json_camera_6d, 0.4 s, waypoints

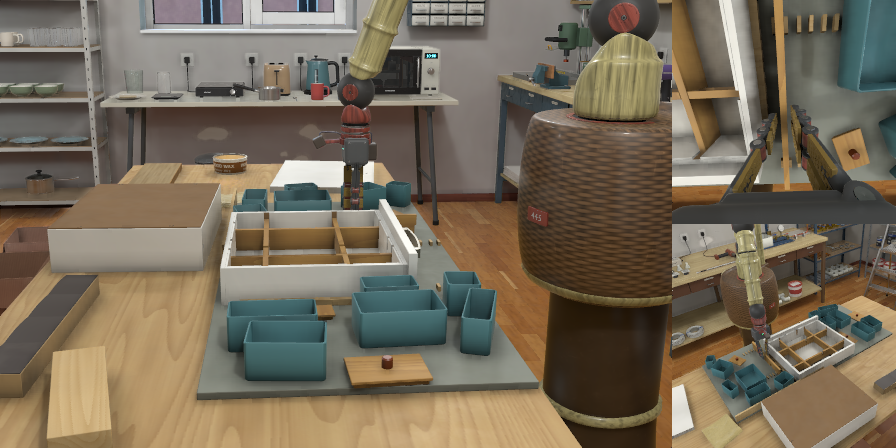R 40 -22 1771, -1 96 26, -7 -26 96, 23. Base. Camera 509, 0 -96 -27
{"arm": {"position": [0.040, -0.022, 1.771], "rotation": [-0.997, 0.009, -0.075, -0.075, -0.264, 0.962], "gripper": 0.023}, "base": [0.000, 0.000, 0.000]}

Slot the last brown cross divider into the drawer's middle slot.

{"arm": {"position": [0.041, -0.021, 1.771], "rotation": [-0.997, 0.009, -0.075, -0.075, -0.265, 0.961], "gripper": 0.000}, "base": [0.000, 0.000, 0.000]}
